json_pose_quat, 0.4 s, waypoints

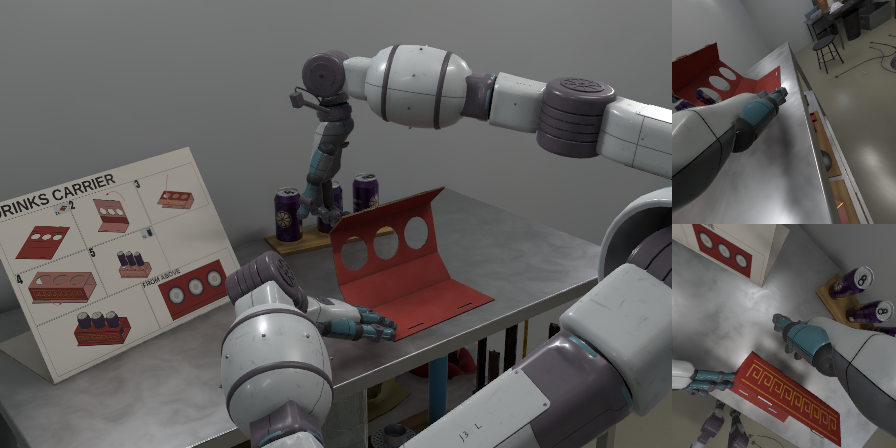R 803 213 970, -73 -15 -67, 66 13 -74, 0, tips 83 118 98, 34 100 129, 7 105 137. L 611 363 775, 6 -12 -99, -29 95 -13, 34, tips 73 -128 92, 38 -177 120, 5 -187 128. Base. Camera -443 970 1530, 80 -46 -37, -51 -86 -2
{"right": {"position": [0.803, 0.213, 0.970], "rotation": [0.256, -0.579, -0.708, 0.314], "gripper": 0.000, "thumb": [0.083, 0.118, 0.098], "index": [0.034, 0.100, 0.129], "middle": [0.007, 0.105, 0.137]}, "left": {"position": [0.611, 0.363, 0.775], "rotation": [0.019, -0.147, 0.987, -0.062], "gripper": 0.034, "thumb": [0.073, -0.128, 0.092], "index": [0.038, -0.177, 0.120], "middle": [0.005, -0.187, 0.128]}, "base": [0.000, 0.000, 0.000]}

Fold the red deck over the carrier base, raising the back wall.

{"right": {"position": [0.811, 0.210, 0.969], "rotation": [0.252, -0.605, -0.697, 0.292]}, "left": {"position": [0.616, 0.353, 0.807], "rotation": [0.004, -0.125, 0.992, -0.018], "gripper": 0.020, "middle": [0.016, -0.160, 0.150]}}
